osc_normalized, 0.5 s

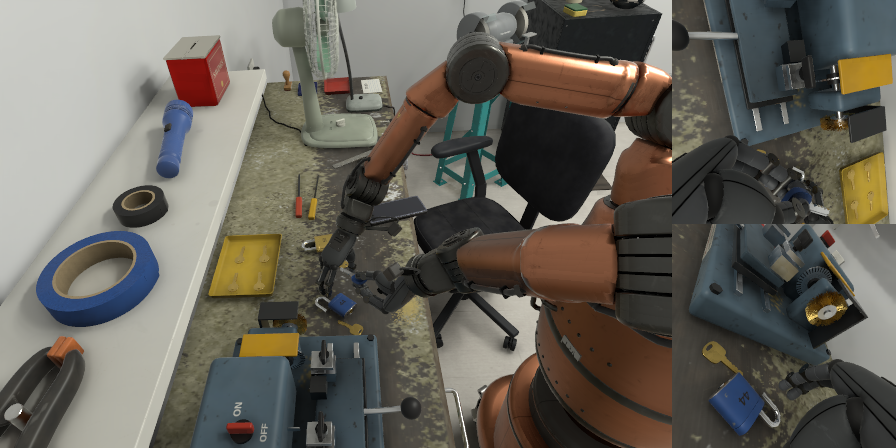R 593 -148 56, 4 5 -100, 66 75 6, 72, tips 13 -3 105, 20 81 105, 6 82 105, -8 34 56. L 546 -22 198, 72 -67 -19, -5 -32 95, 1, tips 14 -31 104, 20 -45 105, 6 -44 105, -8 -36 47. Camera 546 473 768, 5 -75 -66, -100 -1 -7

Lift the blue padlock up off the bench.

[-0.014, 0.147, -0.141, 0.000, 0.000, 0.000, -0.30, 0.001, 0.031, 0.007, 0.000, -0.018, 0.006, 0.000, -0.011, 0.000, 0.000, 0.001, -0.004, 0.000, 0.000, 0.000, 0.000, 0.000, 0.000, 1.00, -0.009, -0.002, -0.002, 0.000, 0.000, 0.000, 0.000, 0.000, 0.000, 0.000, 0.000, 0.000]
